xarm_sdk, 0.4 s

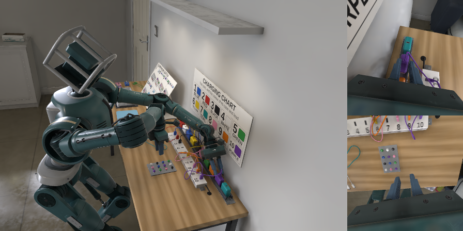R 379 -36 180, 9 5 -99, 49 -87 0, 26. L 666 -28 68, 31 -62 -72, -93 -36 -9, 21. Base. Camera 430 -1013 910, 0 87 -49, 100 3 6
right.set_servo_cartesian([378.5, -35.8, 180.1, 179.7, -6.0, 29.1])
right.set_gripper_position(199)
left.set_servo_cartesian([665.9, -27.9, 68.4, -172.7, -43.4, -73.6])
left.set_gripper_position(164)
base.move(0.0, 0.0, 0.0)

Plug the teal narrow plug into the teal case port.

right.set_servo_cartesian([377.9, -51.1, 171.3, 180.1, -5.1, 25.3])
right.set_gripper_position(144)
left.set_servo_cartesian([658.5, -19.4, 87.7, -173.1, -42.9, -73.7])
base.move(-0.1, 0.2, 0.0)
